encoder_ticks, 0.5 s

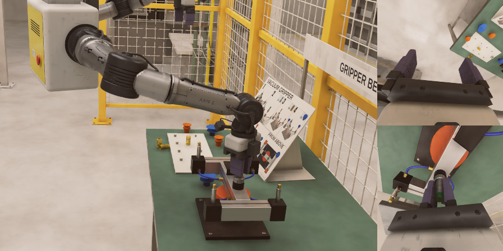R joints 70 100 -86 86 95 -75 -124, 305 -719 177, 0 0 -100, 94 33 0, 17. L joints 96 35 -69 77 90 -115 43, 596 245 429, 0 0 -100, 0 -100 0, 94. Torso joints 368. Camera -401 -1733 740, 44 83 -34, 89 -45 6
2849,3185,1071,3021,3125,1191,633,17,3142,2445,1265,2929,3069,738,2542,94,368

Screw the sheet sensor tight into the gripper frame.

2865,3185,1059,3021,3124,1189,1317,0,3142,2446,1265,2930,3069,738,2542,94,367
